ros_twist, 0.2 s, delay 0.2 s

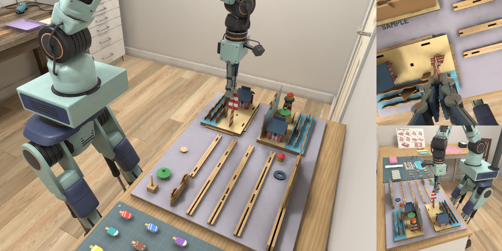R 446 262 162, 0 0 -100, 1 -100 0, 2. Base. Camera 718 -564 662, -37 71 -60, 88 47 1

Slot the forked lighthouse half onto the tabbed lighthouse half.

twist: {linear: {x: 0.001, y: 0.000, z: -0.022}, angular: {x: 0.00, y: 0.00, z: 0.00}}
gripper: {position: 0.000}
cmd_vel: {linear: {x: 0.000, y: 0.000}, angular: {z: 0.00}}
